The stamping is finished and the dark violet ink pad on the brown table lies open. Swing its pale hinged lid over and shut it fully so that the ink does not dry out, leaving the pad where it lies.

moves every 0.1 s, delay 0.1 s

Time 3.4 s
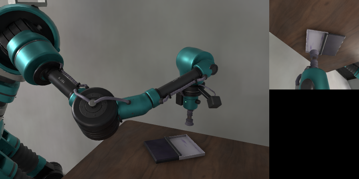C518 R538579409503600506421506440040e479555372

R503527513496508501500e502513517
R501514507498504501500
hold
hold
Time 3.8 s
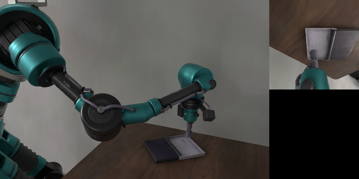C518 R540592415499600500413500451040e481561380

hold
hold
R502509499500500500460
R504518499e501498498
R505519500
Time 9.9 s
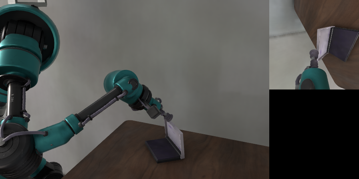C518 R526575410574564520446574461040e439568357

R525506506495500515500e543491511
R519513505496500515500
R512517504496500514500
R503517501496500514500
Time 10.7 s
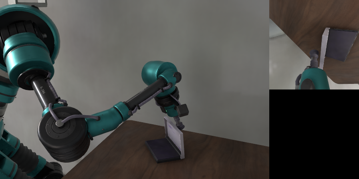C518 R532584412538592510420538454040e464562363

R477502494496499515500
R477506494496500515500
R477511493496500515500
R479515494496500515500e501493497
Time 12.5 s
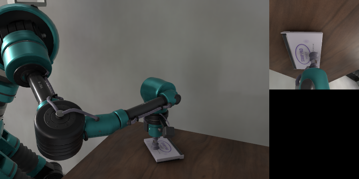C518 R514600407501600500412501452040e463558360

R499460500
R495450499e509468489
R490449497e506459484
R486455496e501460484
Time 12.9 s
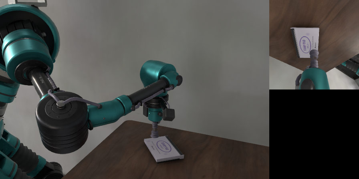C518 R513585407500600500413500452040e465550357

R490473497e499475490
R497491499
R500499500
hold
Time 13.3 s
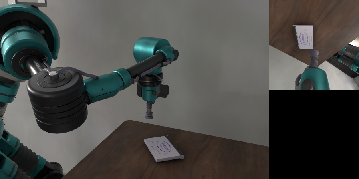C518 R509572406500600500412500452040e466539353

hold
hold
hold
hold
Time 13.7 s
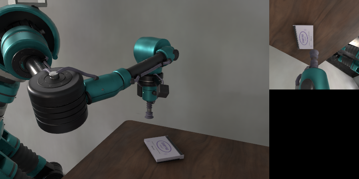C518 R509572406500600500412500452040e466539353

hold
hold
hold
hold
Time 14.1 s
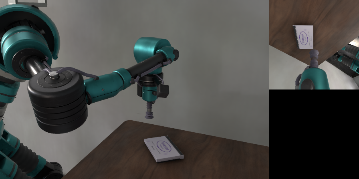C518 R509572406500600500412500452040e466539353

done
